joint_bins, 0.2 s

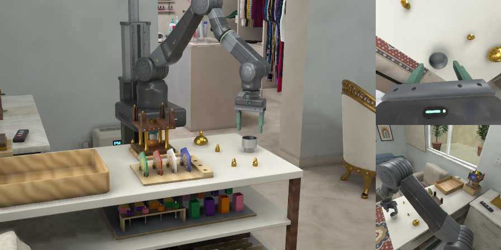R joints -24 53 72 0 55 75, 619 178 93, 0 0 -100, -78 -62 0, 75. Torso joints 489. Base. Camera 2105 -822 564, -87 43 -25, 44 90 0

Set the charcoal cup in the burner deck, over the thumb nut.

128 130 129 128 124 126 173 128 128 128 128
